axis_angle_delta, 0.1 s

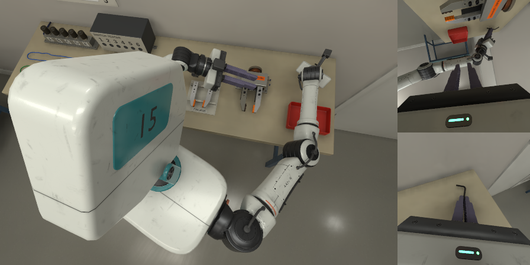R 805 -259 17, 67 -14 -73, -20 -98 0, 5. L 485 -57 231, 36 -88 -32, 93 36 6, 23. Base. Camera 95 -133 846, 21 21 -95, 54 -84 -7

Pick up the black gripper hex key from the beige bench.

right position: 0.0 -0.2 -0.2; rotation: -0.37 0.50 -0.78 0.3; gripper: 0.0
left position: 0.0 0.0 0.0
base: 0.0 0.0 0.0
